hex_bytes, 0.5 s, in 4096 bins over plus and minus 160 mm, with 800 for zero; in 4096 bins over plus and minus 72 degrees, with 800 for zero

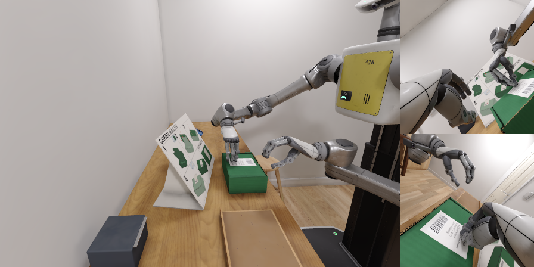R 136 375 784, 0 98 -17, 2 -17 -98, 0, tips 18 48 133, 26 56 136, 7 54 135, -11 56 132. L 244 312 632, -81 59 0, 58 80 -17, 36, tips 14 -24 134, 25 -77 135, 6 -77 135, -11 -77 131. Base. Camera 468, -1 31 95, 100 4 0

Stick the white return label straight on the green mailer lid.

8027F785A800800800FFF8128007F67FF80C8057FB80580180080080052A79382072A82C8669D98008148008007E58038017F08077FD7DF800800800800
